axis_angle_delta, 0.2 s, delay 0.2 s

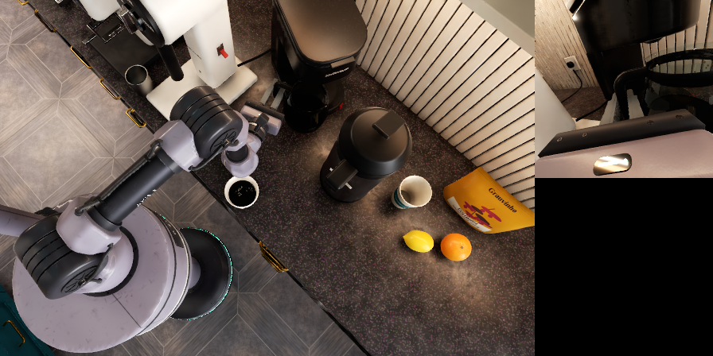R 656 74 115, 92 36 -17, 36 -93 -3, 16. Camera 262 -277 1083, 18 18 -97, 71 -70 0

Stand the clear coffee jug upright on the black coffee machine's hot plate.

position: 2.3 0.9 0.3; rotation: -0.10 -0.04 0.99 10.8; gripper: 0.0
